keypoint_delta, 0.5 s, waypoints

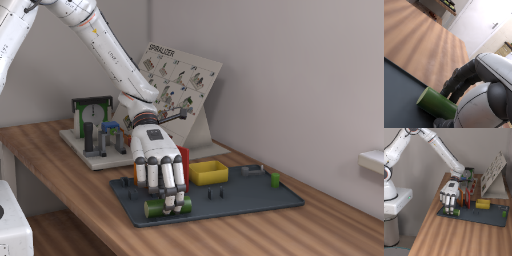R -47 597 1362, 6 98 -20, 33 -21 -92, 37, tips 21 37 176, 34 95 178, 9 95 178, -14 57 89, -30 56 81. Base. Camera 1450, 1 29 96, 100 -2 0

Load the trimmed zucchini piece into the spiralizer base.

R501478500504496486494503514t501509498i499495499m500497499r500501493l500502495 B500500500
